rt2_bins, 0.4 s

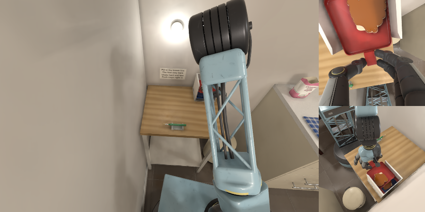R 738 35 130, 2 -1 -100, -12 -99 1, 25, tips 0 -26 175, 30 15 175, 0 23 178, -30 95 176. Camera 15 221 811, 62 14 -77, 22 -98 0

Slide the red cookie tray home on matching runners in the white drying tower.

0 151 132 127 128 129 128 237 128 128 128 128 128 127 128 128 128 128 128 128
